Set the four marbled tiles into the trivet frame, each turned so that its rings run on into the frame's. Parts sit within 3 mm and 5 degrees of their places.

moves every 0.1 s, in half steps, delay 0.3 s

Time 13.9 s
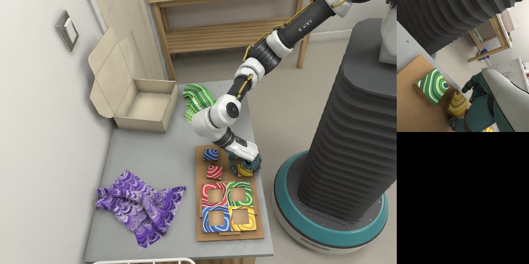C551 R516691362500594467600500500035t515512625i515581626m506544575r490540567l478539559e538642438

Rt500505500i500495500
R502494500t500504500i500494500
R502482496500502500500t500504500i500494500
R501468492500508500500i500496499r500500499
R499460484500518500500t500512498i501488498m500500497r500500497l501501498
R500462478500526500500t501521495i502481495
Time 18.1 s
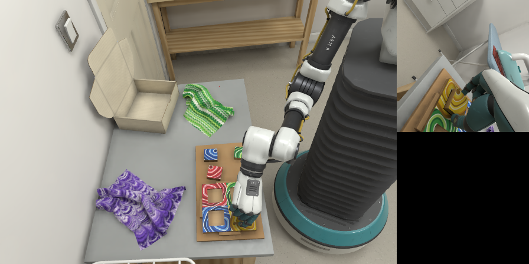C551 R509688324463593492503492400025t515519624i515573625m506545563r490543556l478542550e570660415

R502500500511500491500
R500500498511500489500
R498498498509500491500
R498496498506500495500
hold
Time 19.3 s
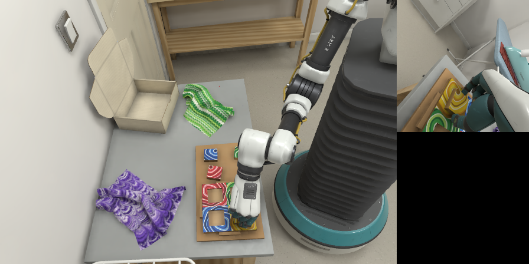C551 R509689324470596500503501400026t515518624i515574625m506545563r490543556l478542550e567658410

Rm500500506r500496504l501498505
Rt500497500m500499507r500499505l500499504
Rt501500500m500500506r500499503l500500504
Ri501500500m500500505r500500502l501499504
Rm500500503r500500502
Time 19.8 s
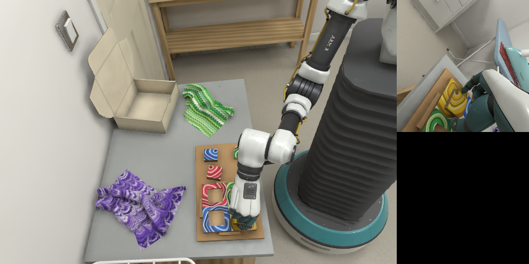C551 R509689324470595500503501400036t514512624i514581625m506544569r490541560l478540554e567658410

Rm500500502r500500502l501499503
Rr500500502
Rr500500502
R502490502500498500500r500500502
R499476508500494500500r500500502
R495466518500488500500
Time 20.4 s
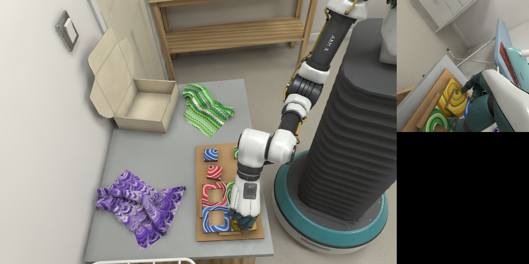C551 R509689324470595500503501400035t515512624i515581626m506544574r490541564l479539559e567658410

R492466529500478500500
R489472539500470502500
R488478545500466502500
R488482547498466500500
R486484547498464500500
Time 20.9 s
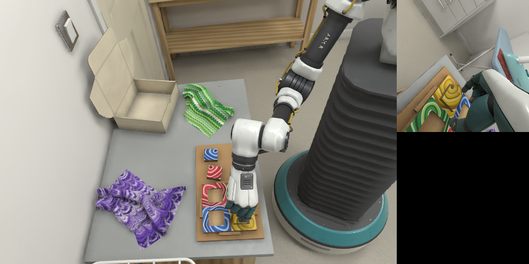C551 R507683329470595496516501401035t515512624i515581626m506544574r490540566l479539559e561657415

R486488545500464500500
R486492545500466500500
R486494545500466500500
R486494547500464500500
R486496545500464500500
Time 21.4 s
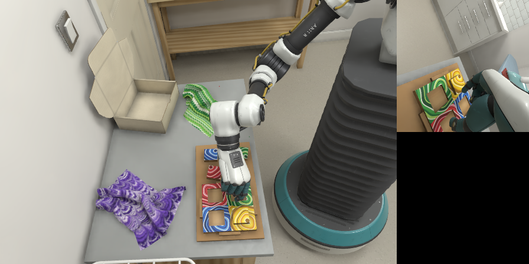C551 R503679342473595485550500413035t515512624i515581625m506544574r490540566l479539559e542646436

R486496545500464500500
R486498545500464500500
R486498545498466500500
R484500545498466500500
R484500545500464500500
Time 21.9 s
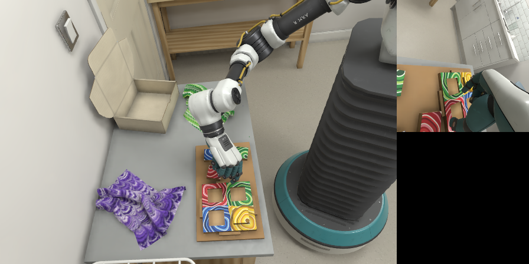C551 R498679355479595476576501435035t515512624i515581625m506544574r490540566l479539559e531633446

R486502545500464500500
R486502545500466500500
R484504545500466500500
R484506545500464500500
R486508543500466500500
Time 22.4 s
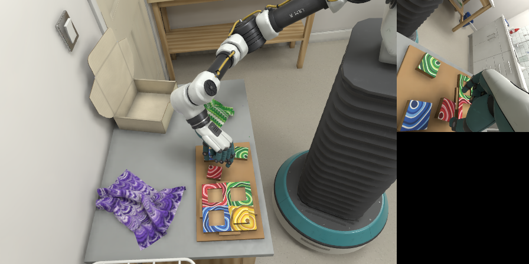C551 R494680366487594470592500461035t515512624i515581625m506544574r490540566l479539559e527627448

R489510537500470500500
R492512529500476500500
R494512520500484500500
R499508512500490502500
R502502504
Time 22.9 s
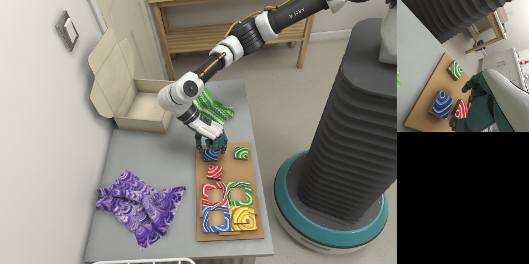C551 R490683378498594466600500493035t515512624i515581625m506544574r490540566l479539559e525627444

hold
hold
hold
R498508500
R496518502502500500500
R498520500
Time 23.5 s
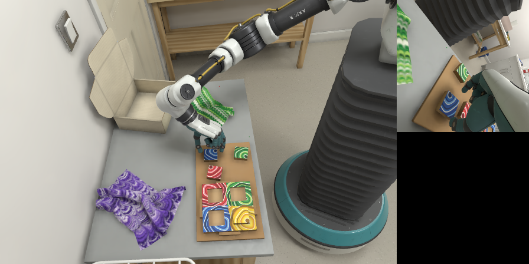C551 R490685379499594466600500497035t515512624i515581625m506544574r490540566l479539559e526627443

R500518500500500500500
R504514500
R504508502
R502502500
R502498500
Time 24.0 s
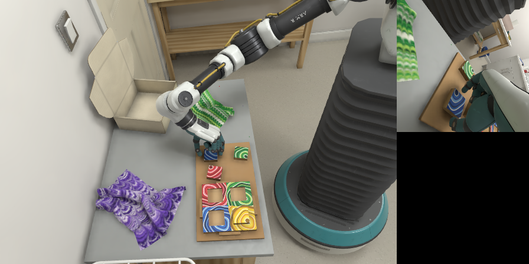C551 R489690379499594466600500497035t515512624i515581625m506544574r490540566l479539559e527630438

hold
hold
Rt500505500i500495500
hold
Ri500495500
R504498500t500504500i500495500
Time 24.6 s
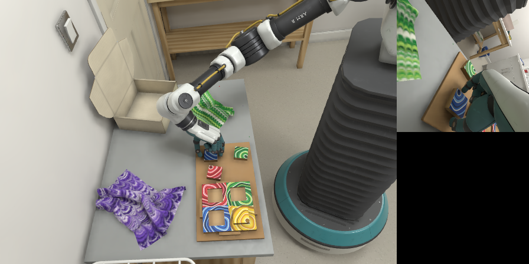C551 R489691379499594466600500497035t515512624i515581626m506544574r490540566l479539559e527631438

Rt500504500i500495500
Rt499500500i500499500
Rt501508499i501491499m500500499r500500499l500500499
Rt501517496i502483496m500500497r500500497l500500497
Rt502523495i503478494
Rm500500497r500500497l501501497
R502492500t502524495i502477494m500500497r500500497
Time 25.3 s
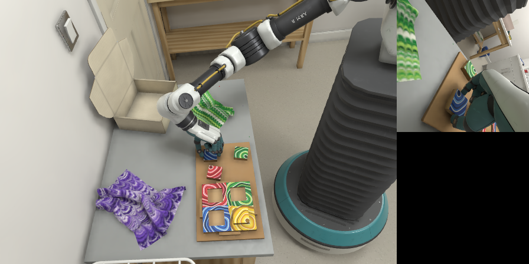C551 R489691379499594466600500497025t515518624i516573626m506544573r490540565l479539558e527631438

R502480496500502500500t502524494m500500497l501501498
R503468492500508500500m500500497r500500497l500500498
R504462480500518500500
R505462468500526500500m500500497r500501497l500500498
R507466460498532500500
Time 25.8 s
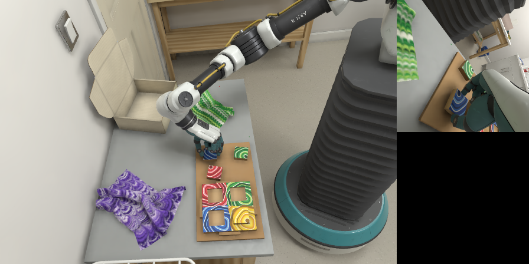C551 R489689378499594466600500496024t515519624i515573625m506544568r490540561l479540555e527630439

R507474458498534498500m500500497l500501498
R508480456498536498500m500501498r499501498
R506484456498536500500
R506486456498536502500
R506490456498536500500
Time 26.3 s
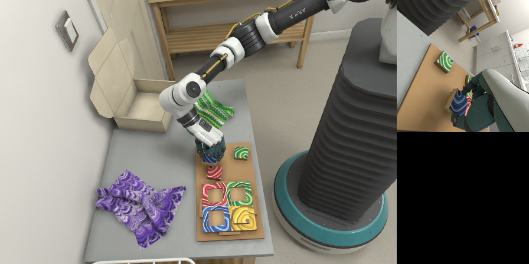C551 R489681368489594468594499465024t516519624i515573625m506544564r490542557l478541551e526627444

R506492456498536500500
R506494456498536502500
R508496456498536502500
R508496454498536500500
R506496454498536500500
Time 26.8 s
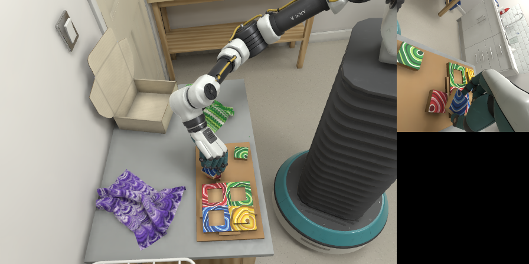C551 R490679356479594472577498436025t516519624i515573625m506545563r490542556l478541551e528631445

R506498454498536502500
R506500456498536502500
R506500454498536502500
R506502454498536502500
R506504454498536502500
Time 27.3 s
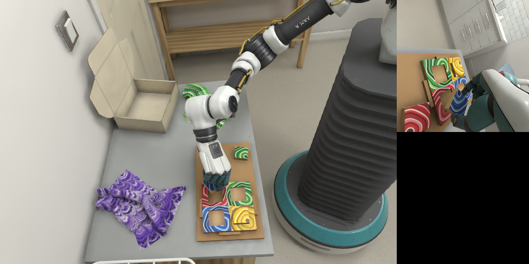C551 R491679344470593479551497414025t516519624i515573625m506545563r490542556l478541551e536641438

R506504454498536502500
R506508456500536502500t500523495m500500499r500501500l500501500
R505510460500532504500
R505512464500528504500
R504514474500520502500
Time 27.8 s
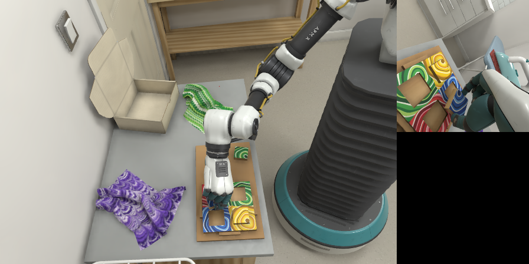C551 R492681332465593489518496402025t515519624i515573625m506545563r490542556l478541551e549651422

R503512486500512502500
R502506496t502524494
hold
hold
R502496500
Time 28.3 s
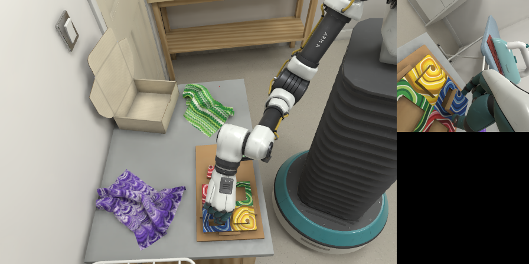C551 R492685326462592495502496400025t514519624i515573625m506545563r490543556l478542551e556654413

hold
R502490496498502500500
R503480492
R503484490498502498500
R503502492500502498500t503524494
R502512496
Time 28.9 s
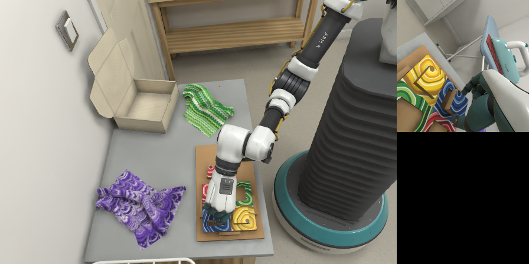C551 R492684325462592495501495400025t514519624i515573625m506545563r490543556l478542551e556654412

hold
hold
hold
hold
R504506502496500504500
R504512502493498507500
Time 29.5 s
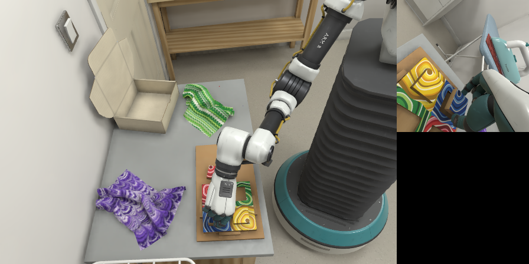C551 R492685324463593495500495400025t515519624i515573625m506545563r490543556l478542551e557654411

R504512502
R502506502
hold
R504498502
R508496505
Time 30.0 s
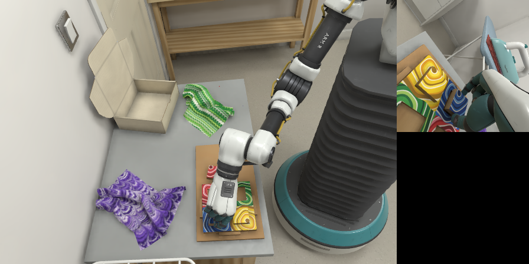C551 R492688324460591492502492400025t515519624i515573625m506545563r490543556l478542551e558655413

R509496507
R506498502504500496500
R502500500509500491500
R500500498511500489500
R498498498511500491500
